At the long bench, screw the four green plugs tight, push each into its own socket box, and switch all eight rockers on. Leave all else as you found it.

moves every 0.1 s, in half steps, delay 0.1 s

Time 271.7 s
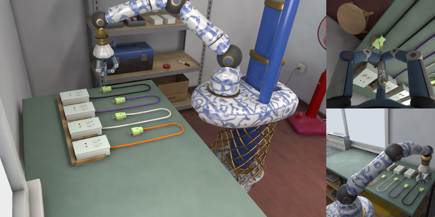C533 R441646551504600502556499417007t500491630i510505631m489508630e516565563

R500510500500550500500t498517487
R499510502500534500500t498517487m531482457
Rt498517487m531481457
Rt498517487
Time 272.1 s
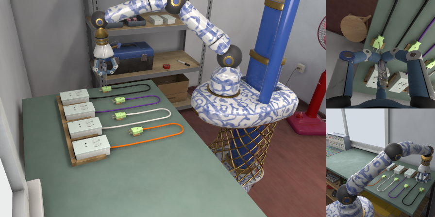C533 R441646550505600501527499404007t500491630i510505631m490509630e516565561

Rt498517487m531482459
R500506500t498516488i469490468m531483462
R500496500t498513491i472493473m529484467
R499486502500492500500t498511493i473494476m527485470
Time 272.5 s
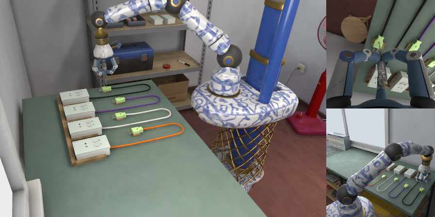C533 R441646550505600500526499403007t500491630i510505631m489508630e516565561

R496484501500458500500t498509495i475495479m526486473
R494490500498420499500t498508495i476496481m525487474e494510517
R492500499499398497500t498508495m525487475e491516520
R491502501499400497500t499507496i477497483m524488476
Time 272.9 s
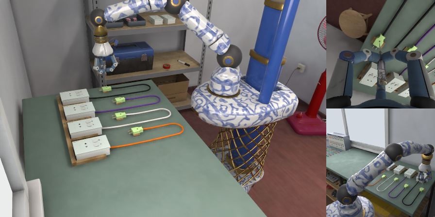C533 R440644550505600501552499415007t500490631i509505631m489508630e516566563

R494502500500436500500t499507496i478497483m524488477
Rt499507496
Rt499507496i478497484
R500500500500500500500t499507496i479497484m523488478
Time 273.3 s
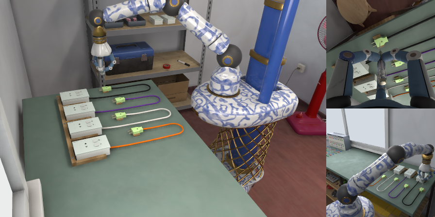C533 R439644551504600503586498448007t500490631i509505631m489508631e514568565

Rt499507496
Rt499507496
R503500499500504500500t499507496
R508500501501528503500t499507496
R514502503501552504500t499507496i479498485
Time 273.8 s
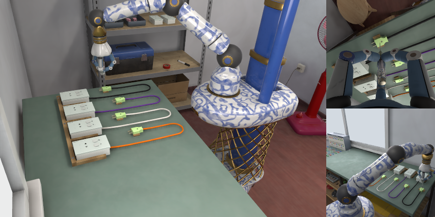C533 R439644551504600503584498446007t500490631i509505631m489508631e515567564

R511502504501542503500t499507496
Rt499507496
R500502500500502500500t499507495
Rt499507495
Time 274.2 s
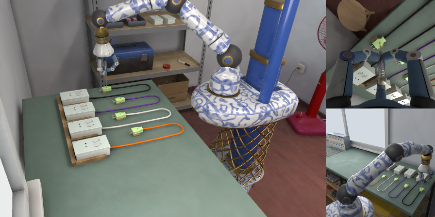C533 R441645551503600503569500428007t500490631i509505631m489508631e517565564

Rt499507496
Rt499507496
Rt499507496
Rt499507496
R500502500t499507495
R500506500t499507495m522488478
R500508500t499507495
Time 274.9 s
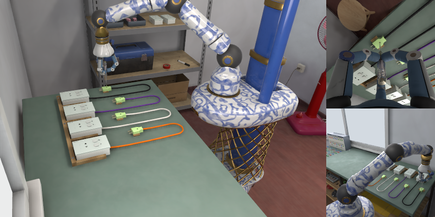C533 R441645551503600503569500428007t500490631i509505631m489508631e516565564

Rt499507496
Rt499507496
Rt499508495
Rt499508495
Rt499511493i476495481m529484465
Rt499518486i470490469m533482453
Rt499519485i469490467m533481451
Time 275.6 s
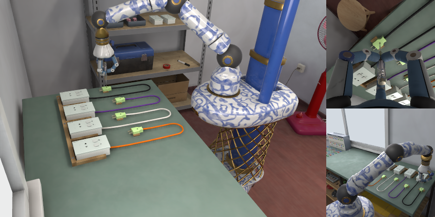C533 R441646551503600503569500428007t500490631i509505631m489507630e516565564

Rt498519485i469490466m532482454
Rt498519485m531483459
Rt498519485
Rt498518485
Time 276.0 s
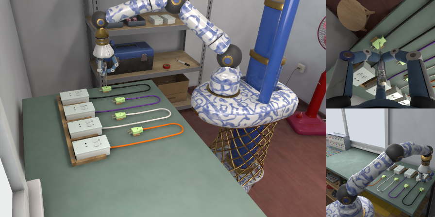C533 R441646551503600503569500428006t500490631i509505631m489508630e516565564

Rt498518485
Rt498518485
R500500500500502500500t498518485
R500500500500510500500t498518485
R498500499500516500500t498518485
R498500499500514500500t498518485
Rt498518485
